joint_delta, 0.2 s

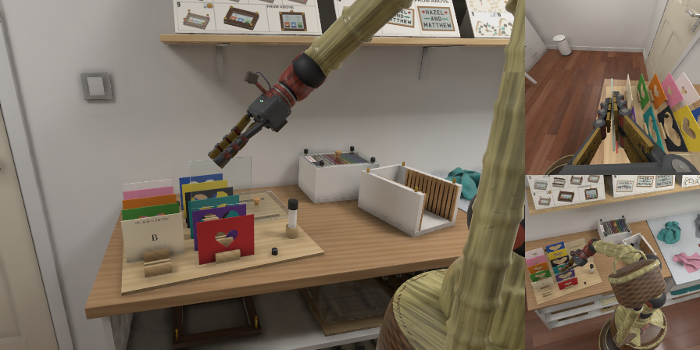R joints -13 -6 21 112 63 52 70, 485 306 275, 12 75 -66, 99 -15 1, 2. Torso joints 114. Base. Camera -204 584 487, 83 -46 -32, -48 -87 0

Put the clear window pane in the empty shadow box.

R571478501521472557463498 B500500500
